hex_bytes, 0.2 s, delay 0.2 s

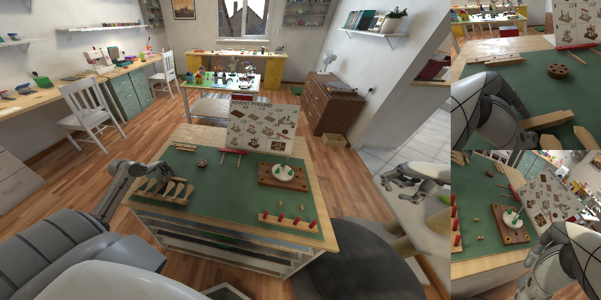R 523 408 261, 0 100 0, -51 0 86, 6, tips 17 35 123, 18 67 124, 7 47 80, -11 44 71. L -282 623 492, 53 84 -10, -15 -2 -99, 13, tips 15 -30 135, 16 -71 135, 7 -47 80, -11 -43 71. Base. Camera 648, 0 66 75, 100 0 0

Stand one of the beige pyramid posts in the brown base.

80080A7FD800800800F10800800800800800800800800800800800800800800800800800800F158147A9801804845800800800800800800800800800800
